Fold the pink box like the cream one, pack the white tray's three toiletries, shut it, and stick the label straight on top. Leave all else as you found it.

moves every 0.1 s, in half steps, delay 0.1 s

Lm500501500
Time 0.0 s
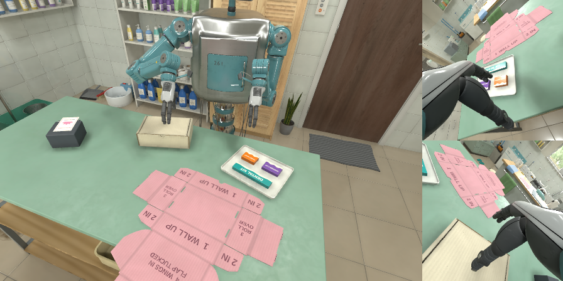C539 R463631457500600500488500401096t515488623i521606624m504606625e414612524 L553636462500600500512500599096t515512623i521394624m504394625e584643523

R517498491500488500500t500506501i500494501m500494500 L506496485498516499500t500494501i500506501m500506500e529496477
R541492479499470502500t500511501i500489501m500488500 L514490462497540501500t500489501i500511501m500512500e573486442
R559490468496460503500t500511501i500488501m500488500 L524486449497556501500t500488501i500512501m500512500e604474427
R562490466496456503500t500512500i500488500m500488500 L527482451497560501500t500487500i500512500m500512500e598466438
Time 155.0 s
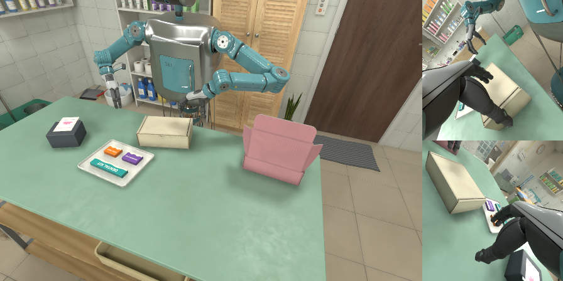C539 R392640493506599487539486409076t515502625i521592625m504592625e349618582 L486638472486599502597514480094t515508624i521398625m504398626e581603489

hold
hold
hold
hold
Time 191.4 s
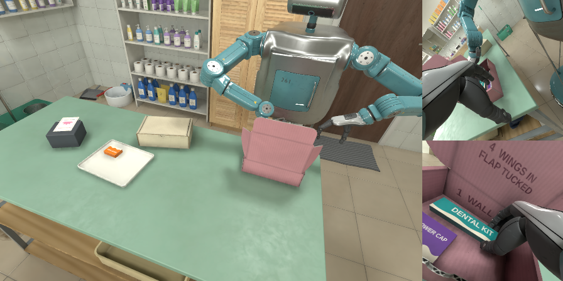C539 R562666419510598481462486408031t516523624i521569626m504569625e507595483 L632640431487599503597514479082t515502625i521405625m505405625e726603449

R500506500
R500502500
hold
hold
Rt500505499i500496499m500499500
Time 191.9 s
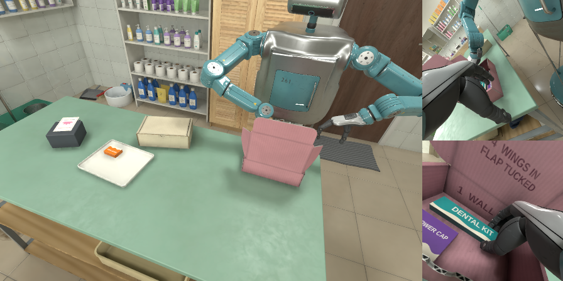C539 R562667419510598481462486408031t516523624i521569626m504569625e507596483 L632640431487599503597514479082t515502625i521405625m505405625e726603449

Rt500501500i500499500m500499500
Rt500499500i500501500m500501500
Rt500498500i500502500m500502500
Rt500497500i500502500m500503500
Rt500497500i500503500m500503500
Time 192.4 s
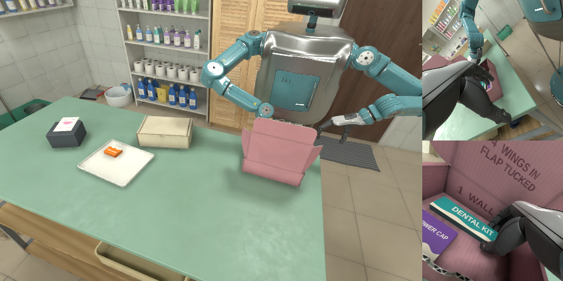C539 R562667419510598481462486408034t516522624i521571626m504571625e507596483 L632640431487599503597514479082t515502625i521405625m505405625e726603449

Rt500494500i500503500m500505500
Rt500494500
Rt500494500m500504499
Rt500495500m500503499
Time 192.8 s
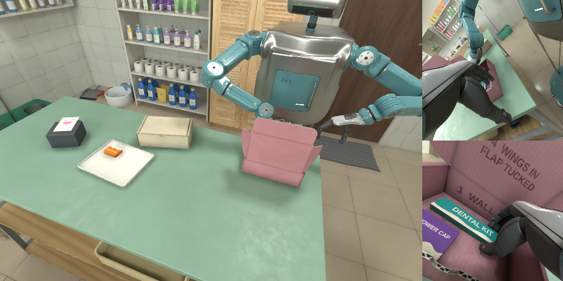C539 R562667419510598481462486408041t516519624i521574626m504575625e507596483 L632640431487599503597514479082t515502625i521405625m505405625e726603449

hold
Rt500496500m500502500
R500494500t500496501
R501480503
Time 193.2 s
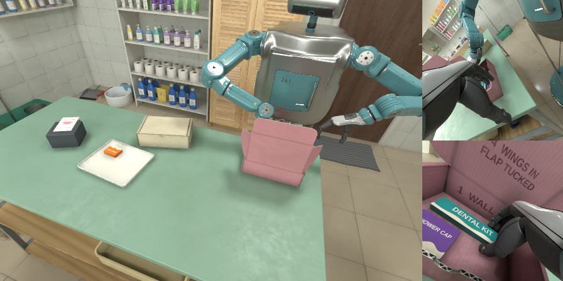C539 R562667419510598481462486408044t516516624i521574626m504577624e507596483 L632640431487599503597514479082t515502625i521405625m505405625e726603449

R502460508497500501500t500501501m500499501
R505444512495500502500t500504500i500502500m500498501e490470501
R506424522495502502500e486454501
R507400536495502502500i500501499e481446505
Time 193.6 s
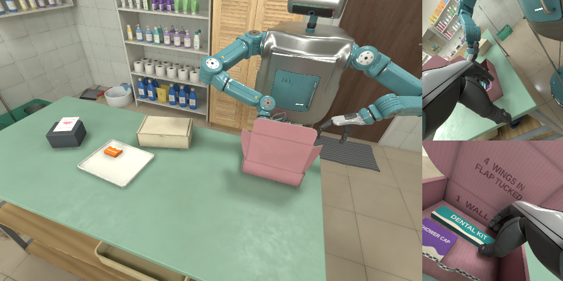C539 R563658421509597478462483409045t516516625i521575626m504576625e505592483 L632640431487599503597514479082t515502625i521405625m505405625e726603449

R505414537
R501456519499500502500
hold
R500500500t499501500
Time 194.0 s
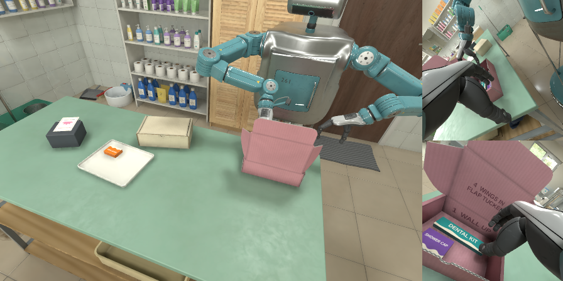C539 R564643427509597476462481410043t516517625i521576625m504575625e502584485 L632640432486599503597514479082t515502625i521405625m505405625e726603449

hold
R488498518503496506500t500495500i500506500m500506500
R466492550508488518500t500489500i500511500m500512500
R443488566511484522500t500489500i500510500e457464552
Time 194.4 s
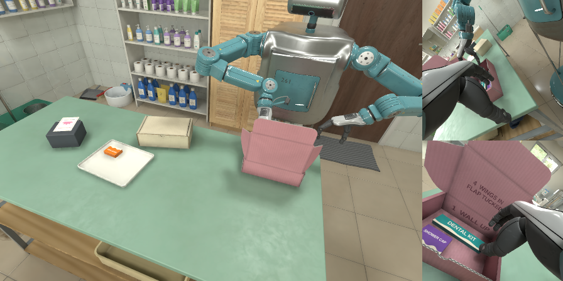C539 R562643430505597478465481408048t515515625i521579625m504579625e501583485 L632640431486599503597514479082t515502625i521405625m505405625e726603449

R422486562508488518500e448462574
R402488549506494510500e441470602
R382492535504500505500e441480627
R368494527504504500500e451486642
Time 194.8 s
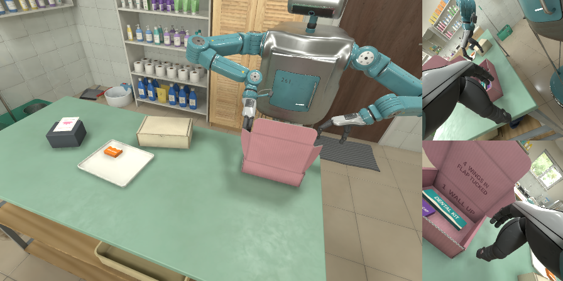C539 R543640442496598483474482405066t515506625i521587625m504587625e490576501 L632640431486599503597514479082t515502625i521405625m505405625e726603449

R359494523e468492645
R359496515503506499500e481498629
R364500507503506499500e494498593
R369502496503506499500 L500500500
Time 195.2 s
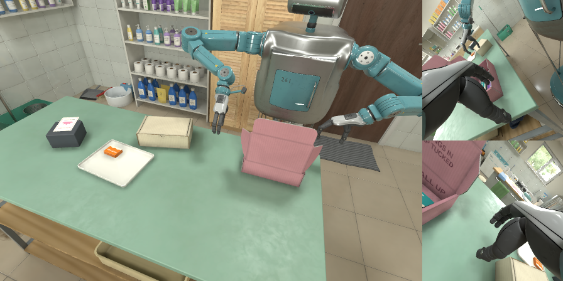C539 R513640446496599486470485406066t515506625i521587625m504587625e482574531 L632640432486599503597514479082t515502625i521405625m505405625e726603449

R371500486502506501500
R372504479502508501500
R371506472502508501500
R372506463503506499500
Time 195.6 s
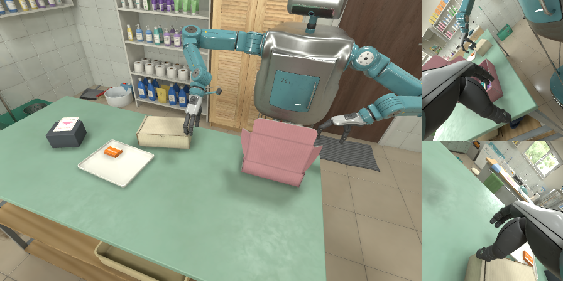C539 R485640442496599487466487407066t515506625i521587625m504587625e482574540 L632640432486599503597514479082t515502625i521405625m505405625e726603449

R373508457503506499500
R377510450502508501500
R384514445503508502500
R407512449502506501500
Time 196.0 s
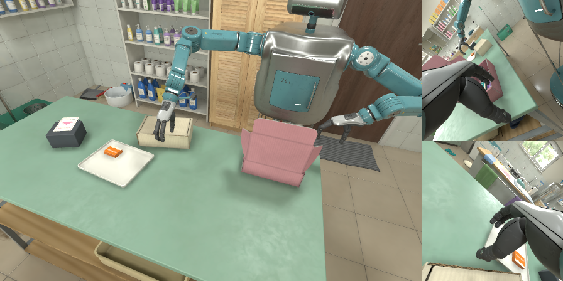C539 R458642433496599489461489409066t515506625i521587625m504587625e482573529 L632640432487599503597514479082t515502625i521405625m505405625e726603449

R450506470
hold
hold
hold
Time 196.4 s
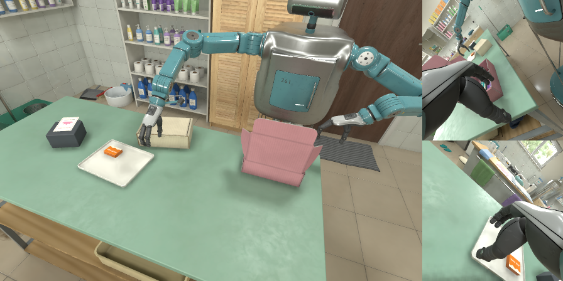C539 R449643427496599490459489409066t515506625i521587625m504587625e484575518 L632640432487599503597514479082t515502625i521405625m505405625e726603449

hold
hold
R502502501
hold
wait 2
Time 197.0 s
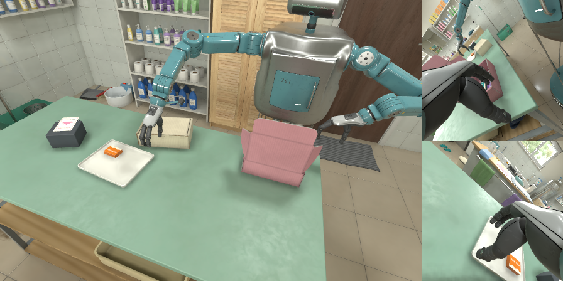C539 R449644427496599490459489409066t515506625i521587625m504587625e484575518 L632640431487599503597514479082t515502625i521405625m505405625e726603449

B501498500
B503489500
B505476500
B508463500
B512453501
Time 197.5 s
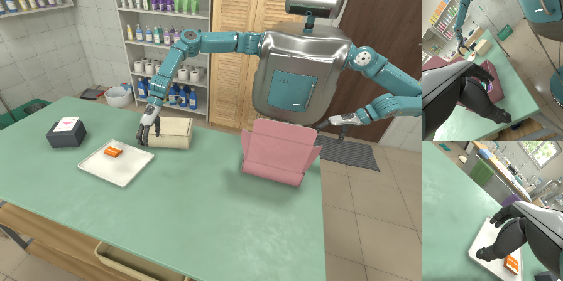C539 R446643427495599490459489409066t515506625i521587625m504587625e479575519 L629640432486599503597514479082t515502625i521405625m505405625e721603450

B514446501
R498502499 B514443501
B513444501
B512449500
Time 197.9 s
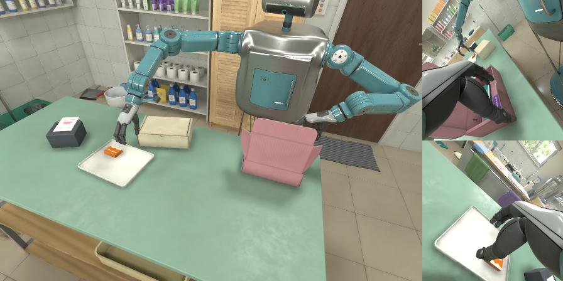C539 R421644431496599490460489409066t515506625i521587625m504587625e455575522 L604640436486599503597514479082t515502625i521405625m505405625e698603454

B510457500
B508468500
B505481501
hold
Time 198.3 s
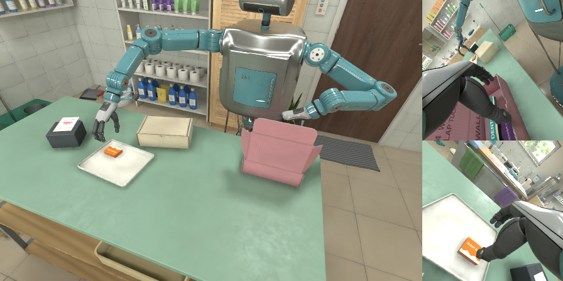C539 R402644434496599490460489409066t515506625i521587625m504587625e435575525 L585640439487599503597513479082t515502625i521405625m505405625e678603457

hold
hold
hold
hold
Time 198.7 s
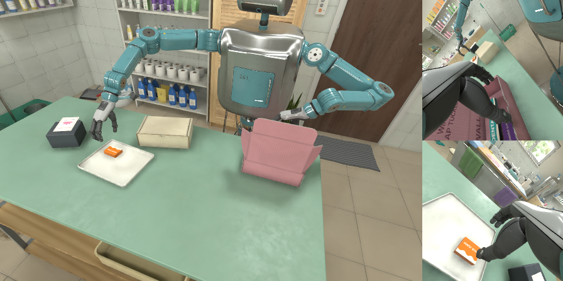C539 R400643434496599490460489409066t515506625i521587625m504587625e434575525 L583640439486599503597514479082t515502625i521405625m505405625e677603457

hold
hold
hold
R496532503503502499500
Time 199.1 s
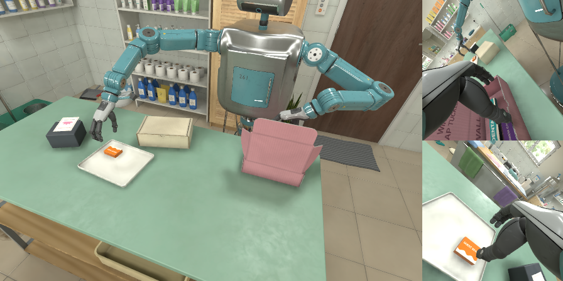C539 R399644434496599490460489409066t515506625i521587625m504587625e434575525 L582640439486599503597514479082t515502625i521405625m505405625e677603457

R495562504505502498500
R495572504506502497500
R495564504505502498500
R495554504503502499500
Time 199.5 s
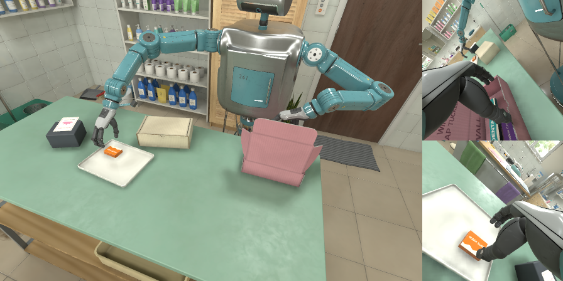C539 R399654435497600493459493409066t515506625i521587625m504587625e434580522 L582640439487599503597514479082t515502625i521405625m505405625e677603457

R497544501501500498500
R499538502
R500532500
R500524500
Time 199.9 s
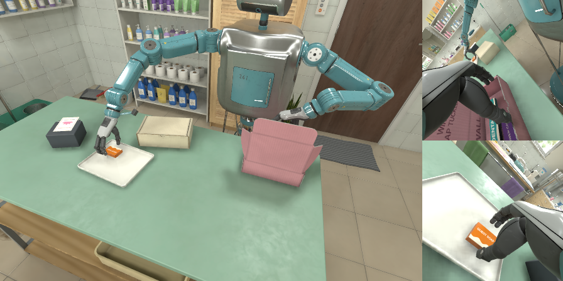C539 R398664436498600495458495409066t515506625i521587625m504587625e436586519 L582640439487599503597514479082t515502625i521405625m505405625e677603457

R500516500
R499510502
hold
hold
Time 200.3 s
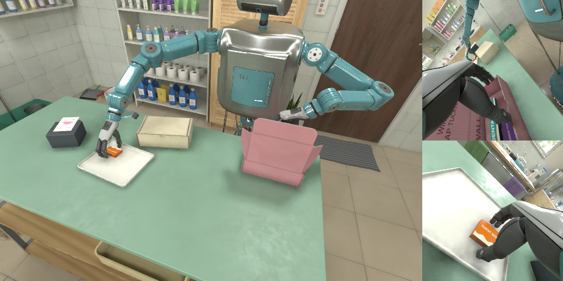C539 R398668436498600495458494409066t515506625i521587625m504587625e437589518 L582640439486599503597514479082t515502625i521405625m505405625e677603457

R500504500
Rt500502500i500496500m500497500
Rt500505500i500494500m500495500
Ri500494500m500495500
Ri500495500m500495500
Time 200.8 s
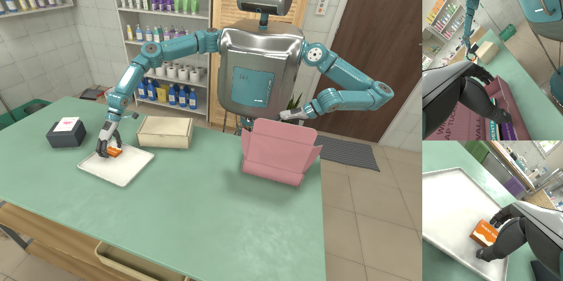C539 R398668436498600495458495409063t515506625i521584625m504585625e437589518 L582640439486599503597514479082t515502625i521405625m505405625e677603457

Rt500505500i500495500m500495500
Ri500495500m500495500
Rt500505500i500495500m500495500
Rt500505500i500496500m500495500
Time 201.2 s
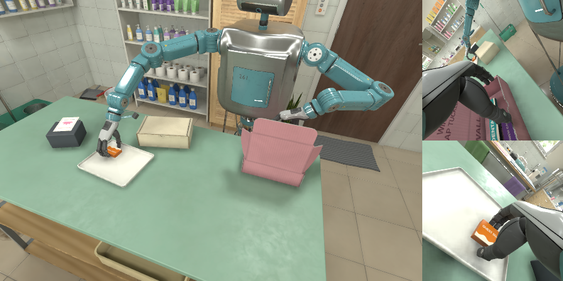C539 R398668436498600495458495409054t515509624i521577625m504578625e437589518 L582640439486599503597514479082t515502625i521405625m505405625e677603457

Rt500505500i500496500m500495500
Rt500505500i500496500m500495500
Rt500506500i500496500m500495500
Ri500496500m500495500
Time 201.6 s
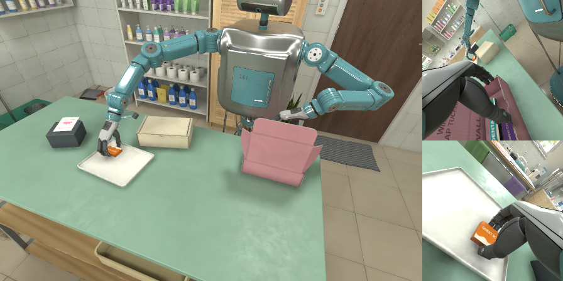C539 R398668436498600495458495409045t515512624i521572625m504572625e437589518 L582640439486599503597514479082t515502625i521405625m505405625e677603457

Rt500502500i499500500m500499500
Rt500507499i500498499m500499499
Rt501511499i500496499m500498499
Rt501513499i500494499m500497499
Rm500496499
Rt500512499i500493499m500495499
hold
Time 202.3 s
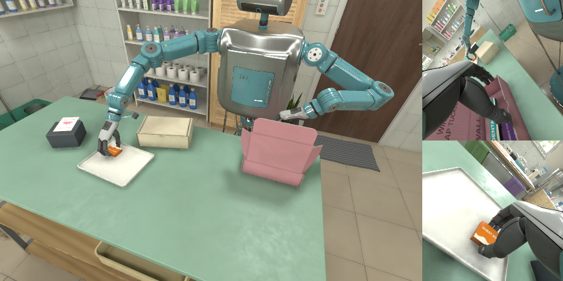C539 R398668436498600495458495409042t515514624i521570625m504571625e437589518 L582640439486599503597514479082t515502625i521405625m505405625e677603457

hold
R500502500
R500492500
R500480500e496478503
R500462500e493468505
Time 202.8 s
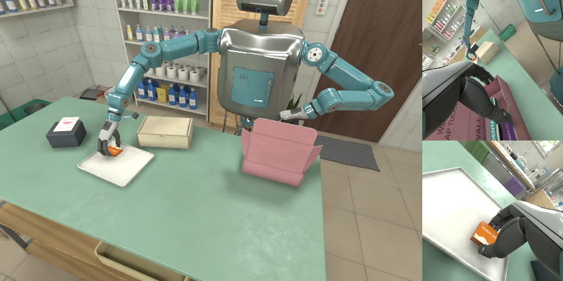C539 R398667436498600495458495409042t515514624i521570625m504571626e437588518 L582640439487599503597514479082t515502625i521405625m505405625e677603457

R500448500e492464514
R500434500e490466522
R500426500e491462520
R500430500
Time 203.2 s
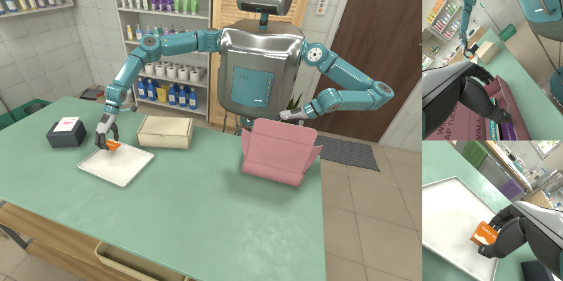C539 R398657436498600495458494409042t515514624i521570625m504571626e435581521 L582640439487599503597514479082t515502625i521405625m505405625e677603457

R503438499
R506460501
R514480503500496500500
R527490508500492500500
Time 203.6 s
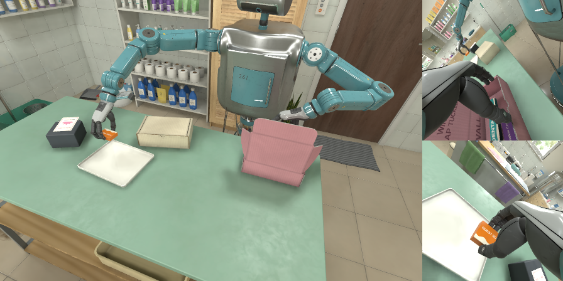C539 R399644436498600495458494409042t515514624i521570625m504571626e434575524 L582640439486599503597514479082t515502625i521405625m505405625e677603457

R539490512500490500500
R555490517498486499500
R567492519498482499500
R581494522498478499500
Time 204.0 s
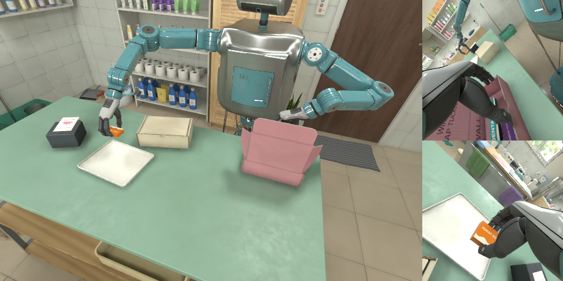C539 R407642438498600494465494406042t515514624i521570625m504571626e432573530 L582640439486599503597514479082t515502625i521405625m505405625e677603457

R593494526498474499500
R604494530498470499500e497496546
R617496533496468500500e499498543
R628498537496466500500
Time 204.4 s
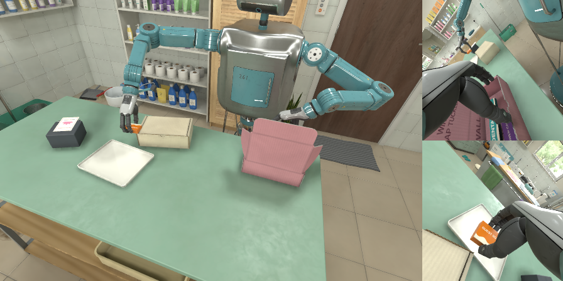C539 R426640444499600492483492402042t515514624i521570625m504571626e431572540 L582640439486599503597514479082t515502625i521405625m505405625e677603457

R638496540497462498500
R648498543498460499500
R657500543497458498500
R668500547497454498500
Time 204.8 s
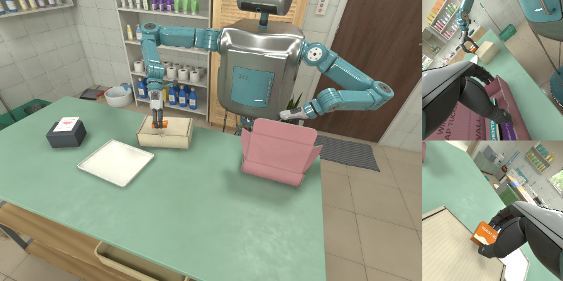C539 R451640451501599489507489401042t515514624i521570625m504571626e432574548 L582640439487599503597514479082t515502625i521405625m505405625e677603457

R664500547497454498500e500496468
R604502530498472499500e499496472
R538502510
R504502500501498498500
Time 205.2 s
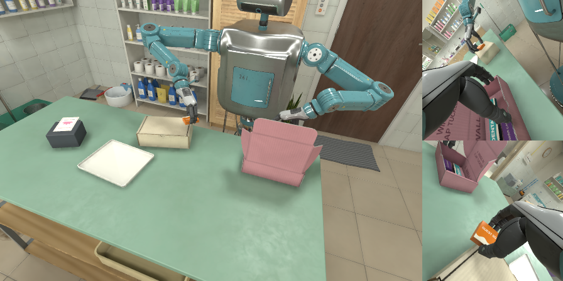C539 R486639461504599487538486408042t515514624i521570625m504571626e431574544 L582640439487599503597514479082t515502625i521405625m505405625e677603457

R498502499
hold
B500501500
B499509502
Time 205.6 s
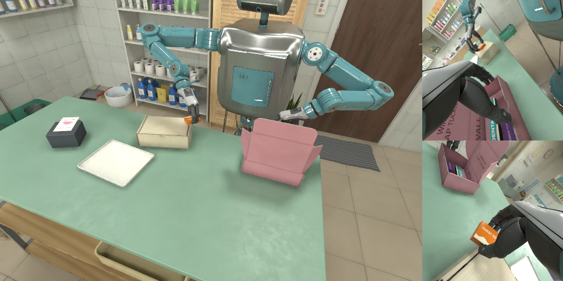C539 R487640461505599487539486409042t515514624i521570625m504571626e431574544 L582640439486599503597514479082t515502625i521405625m505405625e676603457

B497522504
B494536507
B492547509
B491554510
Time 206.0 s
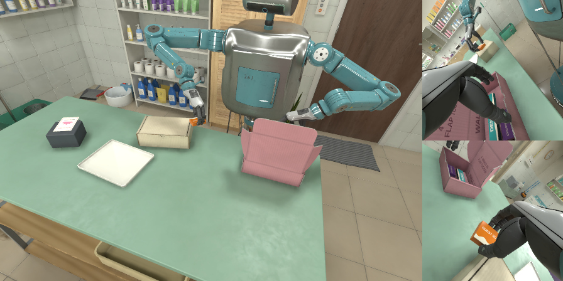C539 R496640458506599487540486409042t515514624i521570625m504571626e440574540 L592640437487599502597513480082t515502625i521405625m505405625e686603457

B491555511
B492552510
B493544508
B495532506
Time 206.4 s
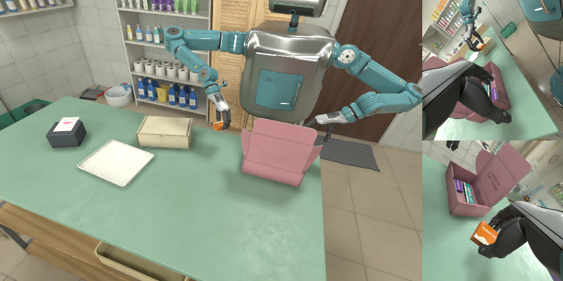C539 R523640450506599488543486411042t515514624i521570625m504571626e464574531 L619640433486599502598514483082t515502625i521405625m505405625e713603455

B498518504
hold
hold
hold
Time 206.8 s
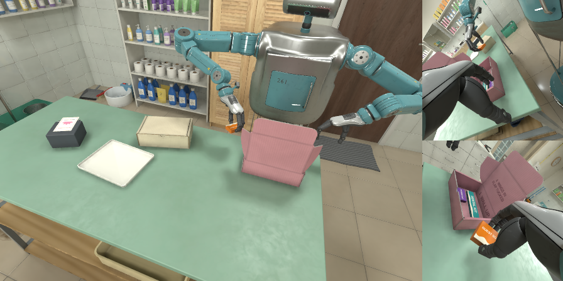C539 R534640447506599488544486411042t515514624i521570625m504571626e473574527 L630640431486599502598514485082t515502625i521405625m505405625e723603455

hold
hold
Rt502512499
hold
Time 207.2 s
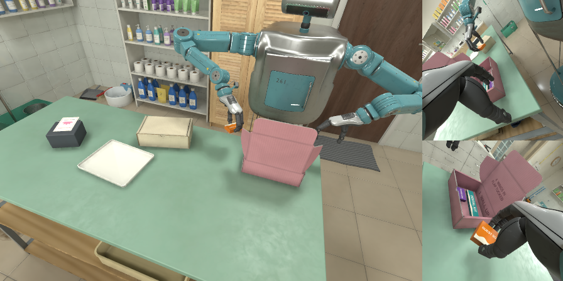C539 R533640448506599488544486411042t515514624i521570625m504571626e473574527 L629640431486599502598514485082t515502625i521405625m505405625e722603455

hold
hold
Re500512504
Re500524509
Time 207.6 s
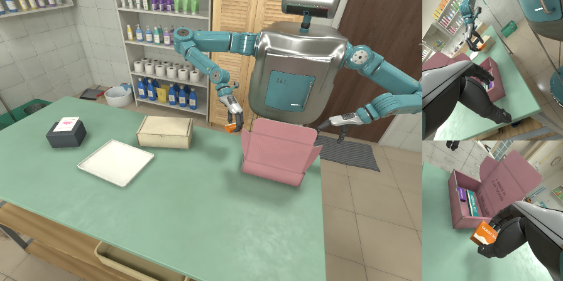C539 R533640448506599488544486411042t516514625i521570625m504570626e473574527 L629640431486599502598514485082t515502625i521405625m505405625e723603455

Re499526511
Rt499512498e501530510
Re501530510
Re502526508
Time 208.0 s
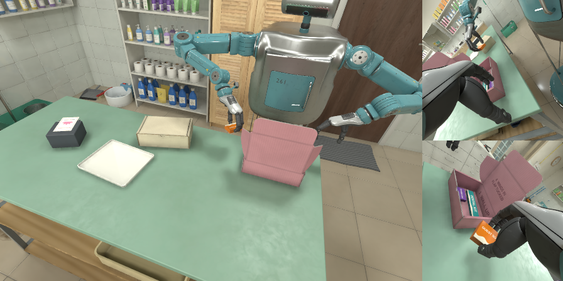C539 R533640448506599488544486411042t516514624i521570625m504570626e473580529 L629640431486599502598514485082t515502625i521405625m505405625e723603455

Re502526508
Re503526506
Re503526506
Re503526506
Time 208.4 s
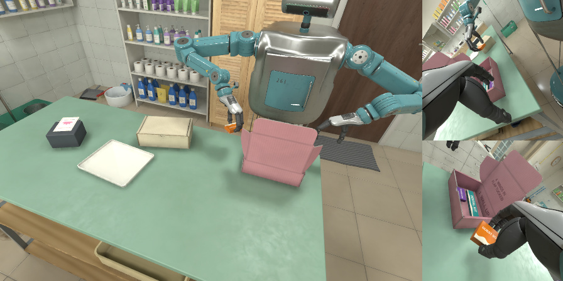C539 R533640448506599488544486411042t515514624i521570625m504571626e474586530 L629640431486599502598514485082t515502625i521405625m505405625e723603455

Re505528507
Re508534507
Re508534507
Re508534507
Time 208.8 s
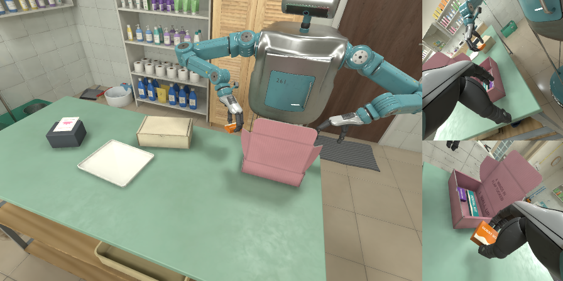C539 R533640448506599488544486411042t515514624i521570625m504571626e475592532 L629640431486599502598514485082t515502625i521405625m505405625e723603455

Re510538506
Re513542505
Re518548505
Re522554505
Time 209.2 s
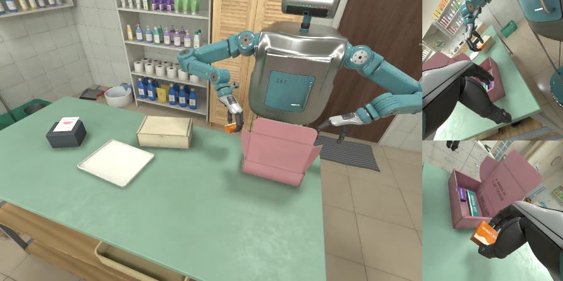C539 R533640448506599488544486411042t515514624i521570625m504571626e477600533 L629640431486599502598514485082t515502625i521405625m505405625e723603454

Re526558503
Re531564501
Re539570499
Re546570496
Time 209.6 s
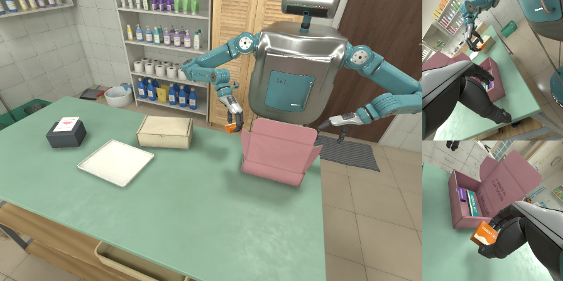C539 R533640448506599488544486411042t515514624i521570625m504571626e482613534 L629640431486599502598514485082t515502625i521405625m505405625e723603454

Re534548496
hold
hold
R505500496501494503500
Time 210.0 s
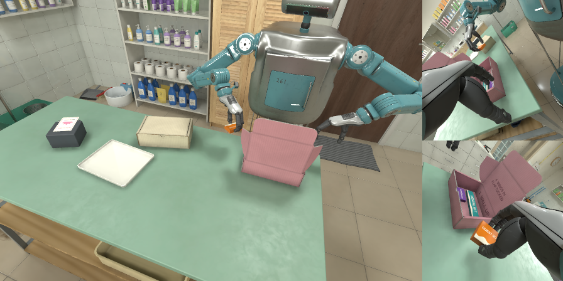C539 R533640448506599488544486411042t515514624i521570625m504571626e489623534 L629640431486599502598514485082t515502625i521405625m505405625e723603455

R536500476503466504500
R568500455503434506500
R578502450502424508500
R575502455503432506500
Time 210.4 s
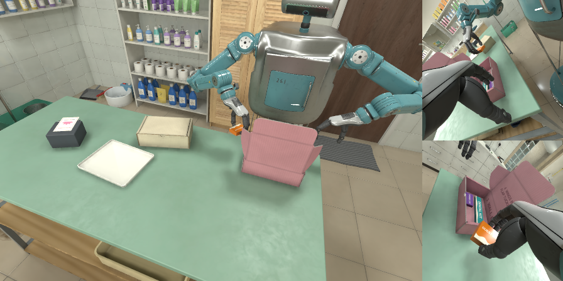C539 R538640445506599490559488420042t515514624i521570625m504571626e490623522 L629640431486599502598514485082t515502625i521405625m505405625e723603455

R570504464502444505500
R565506470502454505500
R557510475501468503500t501512499i499493498m500495498
R553518479502482501500
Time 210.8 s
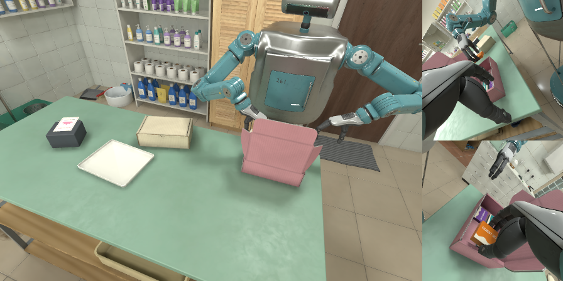C539 R556641435504600495591494459042t515514624i521570625m504571626e498624500 L629640431487599502598514485082t515502625i521405625m505405625e723603455

R546544487500492500500
R539570492
R523574499
R509562505
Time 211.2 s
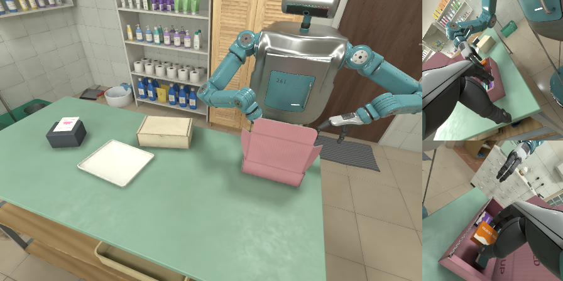C539 R566650432504600496595495468042t515513624i521570625m504570625e505627495 L629640431486599502598514485082t515502625i521405625m505405625e723603455

R502548505
R500536504
R499520502
hold
